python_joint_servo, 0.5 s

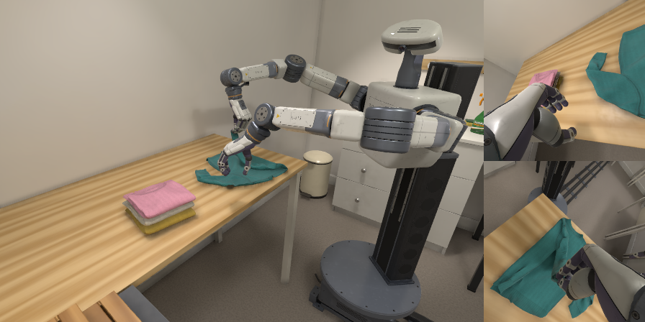R joints 113 23 -119 59 -49 91 69, 630 -205 941, 29 -26 -92, -70 60 -39, 0, tips 13 40 122, 22 47 125, 2 47 125, -13 47 122, -28 49 109. L joints 105 33 -106 89 77 -54 46, 659 108 901, 0 0 -100, -95 30 0, 44, tips 15 -17 124, 21 -76 125, 4 -76 125, -12 -77 122, -28 -79 109. Torso joints 561. Base. Camera 718 918 1315, -9 -90 -42, -100 9 1
right.servo_j([1.978, 0.410, -2.086, 1.031, -0.850, 1.580, 1.203])
right.gripper.move(0.000)
right.move_thumb(0.013, 0.040, 0.122)
right.move_index(0.022, 0.047, 0.125)
right.move_middle(0.002, 0.047, 0.125)
right.move_ring(-0.013, 0.047, 0.122)
right.move_little(-0.028, 0.049, 0.109)
left.servo_j([1.836, 0.581, -1.857, 1.551, 1.345, -0.941, 0.797])
left.gripper.move(0.044)
left.move_thumb(0.015, -0.017, 0.124)
left.move_index(0.021, -0.076, 0.125)
left.move_middle(0.004, -0.076, 0.125)
left.move_ring(-0.012, -0.077, 0.122)
left.move_little(-0.028, -0.079, 0.109)
torso.move(0.561)
base.move(0.000, 0.000, 0.000)

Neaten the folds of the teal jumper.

right.servo_j([1.870, 0.437, -2.117, 0.934, -0.891, 1.504, 1.186])
right.move_thumb(0.019, 0.066, 0.109)
right.move_index(0.018, 0.028, 0.115)
right.move_middle(0.005, 0.037, 0.119)
right.move_ring(-0.013, 0.048, 0.122)
left.move_thumb(0.015, -0.018, 0.124)
